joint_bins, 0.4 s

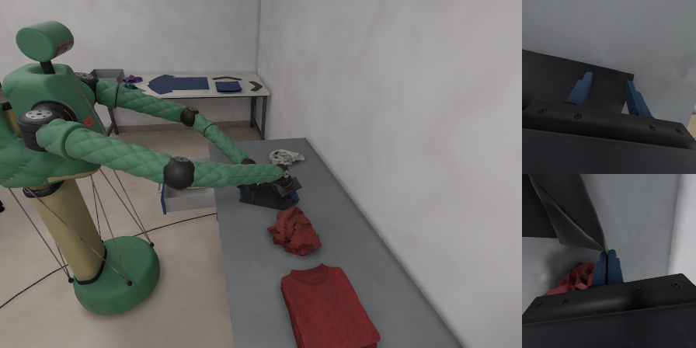R joints 83 30 -106 56 76 -43 127, 1115 -312 913, 52 0 -85, 85 0 52, 2. L joints 72 2 -93 60 76 -78 123, 879 -175 834, 0 0 -100, -90 44 0, 54. Torso joints 782. Base. Camera 655 -1284 1814, 21 78 -58, 97 -22 5

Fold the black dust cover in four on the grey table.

128 128 128 128 128 128 128 0 126 126 123 123 130 134 126 126 128 128 128 128
